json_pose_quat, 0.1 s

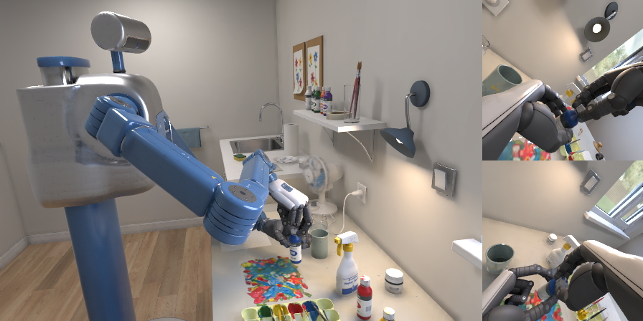R 628 -180 205, 1 -1 -100, 80 -60 2, 14, tips 18 47 175, 34 79 177, 12 87 178, -14 61 80, -31 60 72. L 627 -176 147, -6 -100 -3, -100 6 0, 34, tips 21 -41 176, 33 -95 178, 9 -96 178, -14 -61 79, -31 -59 72. Camera 363 -1206 754, 8 96 -26, 99 -10 -7
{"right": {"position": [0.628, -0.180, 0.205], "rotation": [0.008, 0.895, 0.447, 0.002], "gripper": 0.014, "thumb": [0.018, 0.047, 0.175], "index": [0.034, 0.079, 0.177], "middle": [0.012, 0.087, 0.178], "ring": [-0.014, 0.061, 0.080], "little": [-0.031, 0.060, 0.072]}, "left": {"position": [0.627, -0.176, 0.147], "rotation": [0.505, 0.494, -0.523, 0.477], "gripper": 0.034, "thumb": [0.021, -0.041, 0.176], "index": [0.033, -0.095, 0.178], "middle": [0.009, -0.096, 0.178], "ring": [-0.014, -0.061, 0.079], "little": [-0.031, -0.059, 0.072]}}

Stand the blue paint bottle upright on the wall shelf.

{"right": {"rotation": [0.007, 0.897, 0.441, 0.002], "gripper": 0.002, "thumb": [0.017, 0.047, 0.175], "middle": [0.011, 0.087, 0.178]}, "left": {"position": [0.628, -0.176, 0.148], "rotation": [0.503, 0.497, -0.519, 0.479], "gripper": 0.019, "thumb": [0.028, -0.077, 0.163], "index": [0.031, -0.073, 0.171], "middle": [0.008, -0.080, 0.172], "ring": [-0.015, -0.060, 0.079], "little": [-0.030, -0.059, 0.073]}}
